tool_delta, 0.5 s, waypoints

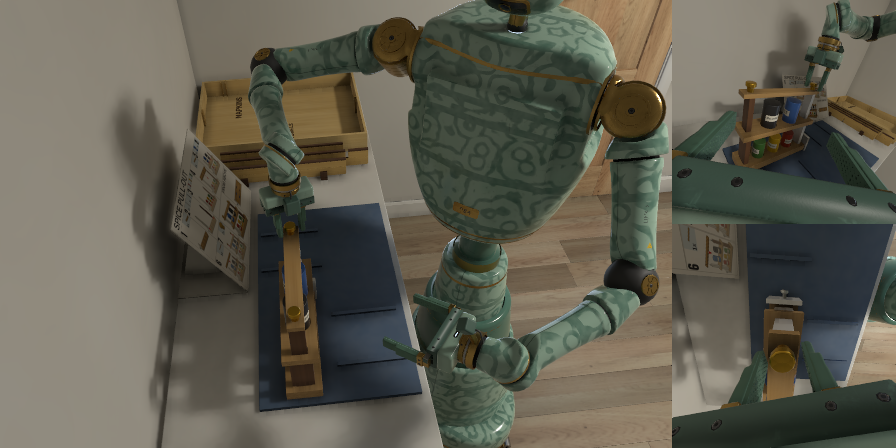R -137 942 955, 0 100 -2, 92 1 38, 42. L 100 920 672, -83 11 54, 55 1 84, 110. Base. Camera 1250, -2 70 72, 100 3 0

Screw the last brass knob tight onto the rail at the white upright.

R501501500498500368500 L500500500
